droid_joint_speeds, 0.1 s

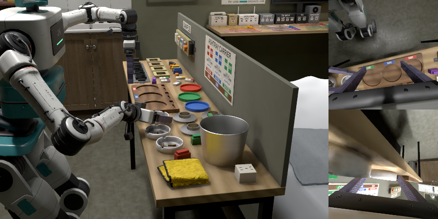R joints 43 33 -79 105 14 -23 38, 486 77 20, 51 76 -40, -83 56 0, 110. L joints 96 68 -91 121 -86 92 -127, 381 293 128, 0 0 -100, 0 100 0, 128. Torso joints 316. Base. Camera 435 -1337 606, 5 93 -36, 100 -6 0

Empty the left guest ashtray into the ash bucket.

[-0.03, 0.00, 0.02, -0.01, -0.03, 0.02, 0.00, 0.45, 0.00, 0.00, 0.00, 0.00, 0.00, 0.00, 0.00, 0.00, 0.000, 0.000, 0.000, 0.00]
